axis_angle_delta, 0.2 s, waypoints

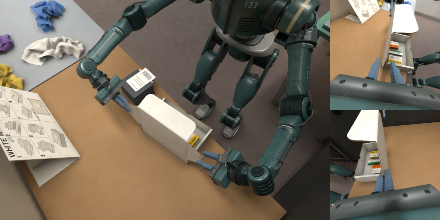R 625 -107 170, -7 80 -60, 99 12 3, 2. L 611 237 184, 5 -80 -60, -100 -3 -3, 29. Base. Camera 856 346 1001, -33 -35 -88, -65 76 -7

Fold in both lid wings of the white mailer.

right rotation: 0.14 -0.94 -0.31 0.3; gripper: 0.0
left position: 0.0 -1.8 -1.3; rotation: -0.05 0.49 0.87 1.6; gripper: 1.6
base: 0.0 0.0 0.0
